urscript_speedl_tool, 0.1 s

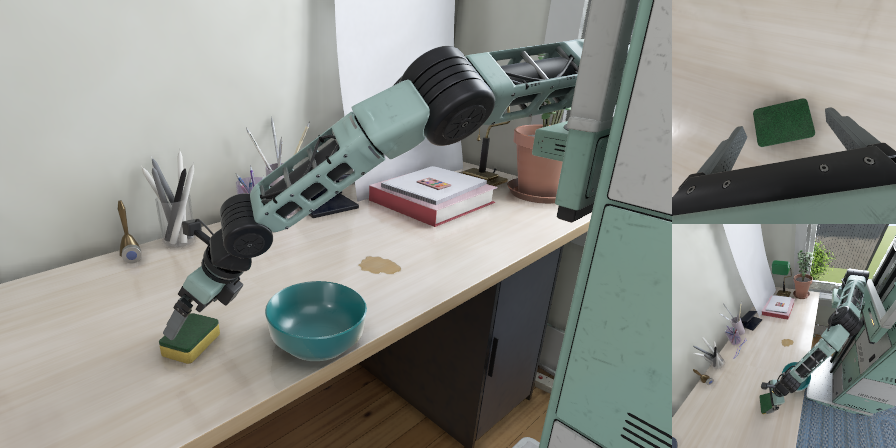R -251 477 696, -52 83 21, 37 -1 93, 110. Camera 549, 0 41 91, 100 0 0

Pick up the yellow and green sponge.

speedl(in_tool([-0.006, -0.009, 0.012, 0.04, 0.05, -0.06]), a=5)
rq_move(0)
